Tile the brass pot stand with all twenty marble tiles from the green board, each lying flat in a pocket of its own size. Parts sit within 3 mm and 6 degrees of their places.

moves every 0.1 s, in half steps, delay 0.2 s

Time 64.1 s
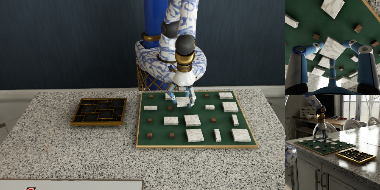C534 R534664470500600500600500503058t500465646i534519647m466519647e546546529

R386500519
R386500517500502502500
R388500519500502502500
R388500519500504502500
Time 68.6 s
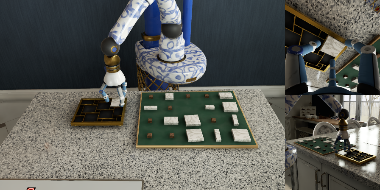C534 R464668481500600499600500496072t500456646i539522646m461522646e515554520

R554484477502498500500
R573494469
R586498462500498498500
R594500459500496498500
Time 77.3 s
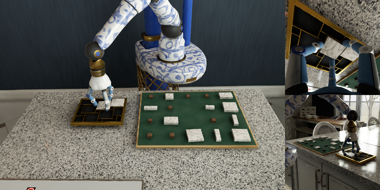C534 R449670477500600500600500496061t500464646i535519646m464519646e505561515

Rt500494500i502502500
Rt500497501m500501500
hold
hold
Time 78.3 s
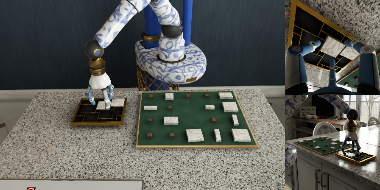C534 R449668477500600500600500496072t500456647i538522646m462522646e506560515

R566488462e543490492
R585496452500498500500e551494489
R596498447e551496489
R600500443500498498500e549498489
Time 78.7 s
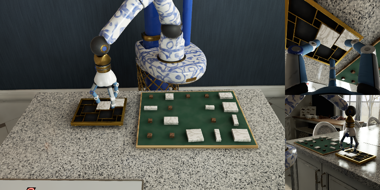C534 R458663472500600500600500497073t500455647i539522646m461522646e512558516

R600500443500498498500
R600500443
R602498444500496500500
R602500444
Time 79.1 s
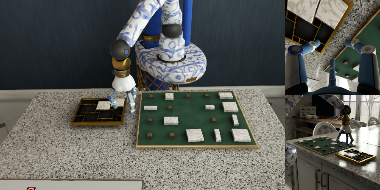C534 R478663461500600500600500498074t500455647i539522646m461522646e523557514

R600500443
R600500443500498498500
R600500445e546522480
R600500445e548524481
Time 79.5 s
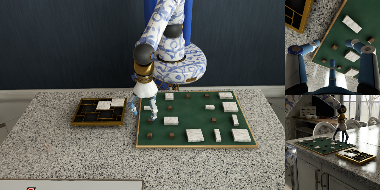C534 R499663449499600500600501500074t500455647i539522646m461522646e533559511

R600500443498498500500e544528480
R600498443498496500500e540530480
R598500445e536534477
R583502454500498498500e530534479
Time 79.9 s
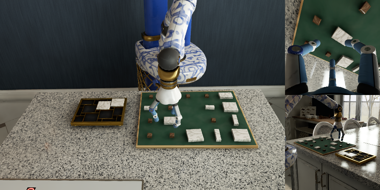C534 R520663437499600500600501501074t500455647i539522646m461522646e542564507

R566506464
R545512474498498498500
R528518485
R511514493
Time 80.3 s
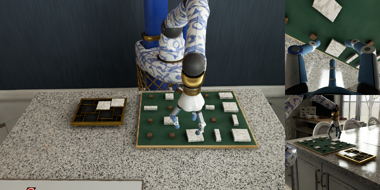C534 R538664428500600501600500502074t500455647i539522646m461522646e549571502

hold
R500500500
hold
R500500500
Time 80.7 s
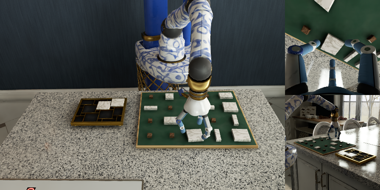C534 R542666426500600500600500503074t500455647i539522646m461522646e550574501

R500506500
R500514500
R500520500
R500522500
R500518500
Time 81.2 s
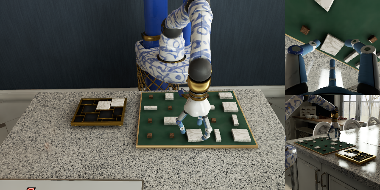C534 R542668425500600500600500503074t500455647i539522646m461522646e550574500

R500512500
R500506500
hold
hold
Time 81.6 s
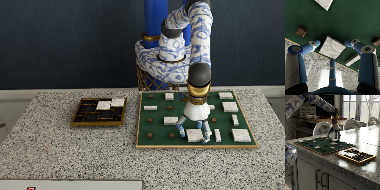C534 R542672425500600500600500503074t500455647i539522646m461522646e550576500

Rt500505500i496498500m504498500
hold
Rt500505500i496498500m504498500
Rt500505500i496498500m504498500
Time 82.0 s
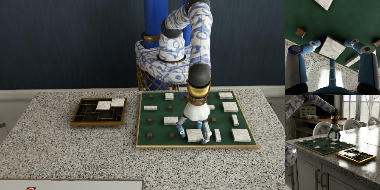C534 R542672425500600500600500503070t500457647i538522646m462521646e550576499

Rt500505500i496498500m504498500
Rt500505500i501500500m500501500
Rt500501500i499499500m501500500
Rt500505499i493496499m507496499
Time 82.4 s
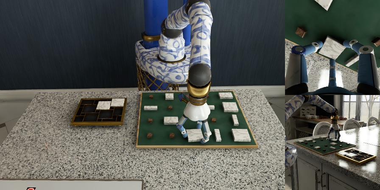C534 R542672425500600500600500503063t500463647i536520647m464520647e550576499

Rt500508498i486493497m513492497
Rt500511497i484492496m516491496
hold
Rm515493496
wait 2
R500490500i485493496
R498482502
R489472505
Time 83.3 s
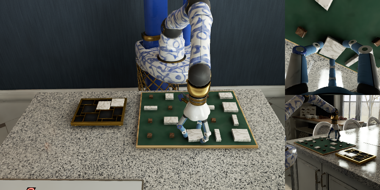C534 R542672425500600500600500503059t500465646i534519647m466519646e550576499

R475468512
R450466521
R427470529500502502500
R408482537
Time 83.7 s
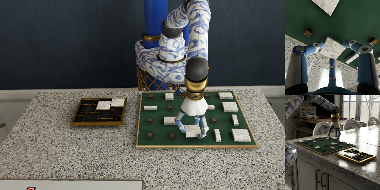C534 R538666427500600500600500503059t500465646i534519647m466519646e549573501

R397492542502504500500
R393498546i484494496m516494496e461480512
R391498546500502500500
R393500546500502502500
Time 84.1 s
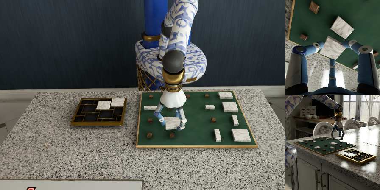C534 R519663435500600500600500501059t500465646i534519647m466519646e541566505

R391498546500504502500
R391500546
R391500546502502500500
R393498544502502500500
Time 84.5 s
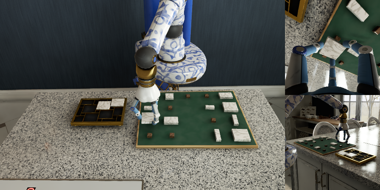C534 R496663444500600499600500499059t500465646i534520647m466519646e532562508

R393498544500504500500
R391498546e451506505
R395498546500502502500
R410500537500502502500
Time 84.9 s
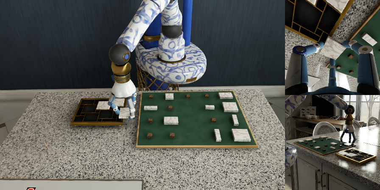C534 R474663454501600500600499497059t500465646i534520647m466519646e520562509

R429504529500504502500
R452510519
R473516513i484494496m516495496
R487516507
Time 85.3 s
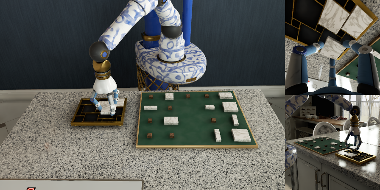C534 R456664461500600500600500496059t500465646i534520647m466519646e511564510

R496512502
hold
hold
hold
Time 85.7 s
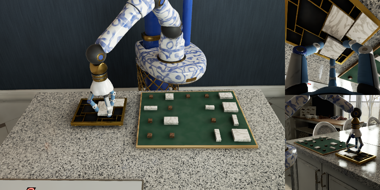C534 R453667462500600500600500495059t500466646i534520647m466520646e508566509

R500502500
R498506500
R498508500
R500510500
R500510500t500508498i483495496m517494496
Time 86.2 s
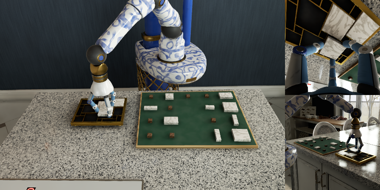C534 R453668462499600500600501495059t500466646i534520647m466520646e508566509

R500508500
hold
hold
hold
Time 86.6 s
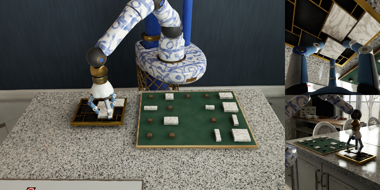C534 R453670462499600500600500495059t500466646i534520647m466520647e507567508

Rt500504499i492497498m509497498
Rt500499500i500499500m501500500
Ri501500500m499500500
Rt500498500i501501500m499501500
Rt500498500i501502500m498501500
Rt500492500i505503500m495503500
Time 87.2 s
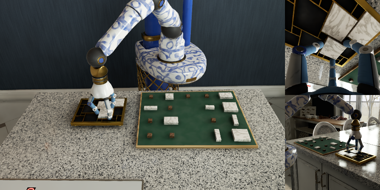C534 R453670462499600500600501495062t500465646i535520647m465520647e507567508

Rt500492500i504502500m496502500
Ri502500500m498501500
hold
hold
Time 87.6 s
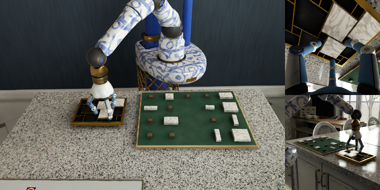C534 R453670462499600500600501495072t500457646i539523647m461522647e507567508

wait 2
R500492500
R502482500
R512472501
R528470501500502498500t500499500
R554476501
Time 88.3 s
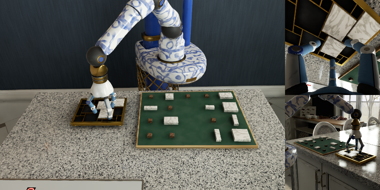C534 R453668462499600500600501495073t500456646i539522647m461522647e508566509

R576486501
R600494502e561468514
R612498503
R618500503502502500500
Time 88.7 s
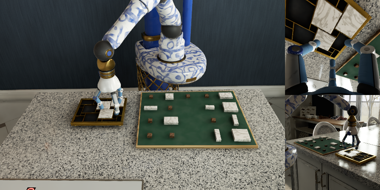C534 R464663462500600499600500494073t500455646i539522647m461522647e514560512

R616500505
R616500503
R618500503
R618500503e554484523
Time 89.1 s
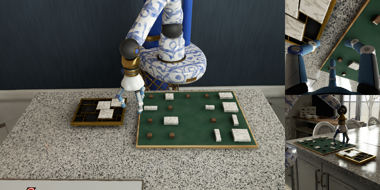C534 R487663463499600500600501494073t500455646i539522647m461522647e528554517

R618500503500502498500e554488521
R618500503
R616500503
R616500503502500498500
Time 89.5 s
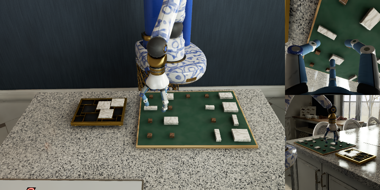C534 R512663464499600499600501493073t500455646i539522647m461522647e539550522

R618500505
R618498505
R616498505500502498500e547504515
R618500503e549508513
